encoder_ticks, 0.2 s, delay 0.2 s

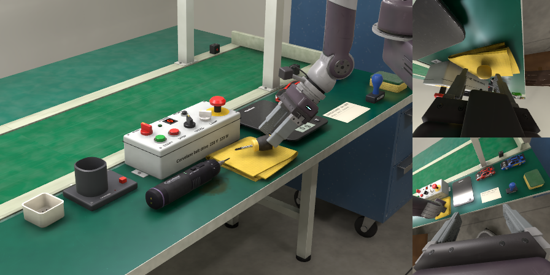R joints -19 -1 56 106 -55 -30 -141, 401 22 1033, 39 56 -73, 66 -72 -20, 94. L joints 14 36 83 62 -97 42 0, 283 398 805, -9 66 -74, -99 -12 1, 60. Torso joints 798. Camera -1101 650 1459, 90 -7 -43, -7 -100 0
1836,2042,2681,3260,1425,1709,448,94,2209,2458,2990,2749,941,2527,2049,60,798

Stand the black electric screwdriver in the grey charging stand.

1835,2043,2680,3259,1425,1710,449,94,2324,2332,2963,2864,995,2507,1998,89,798
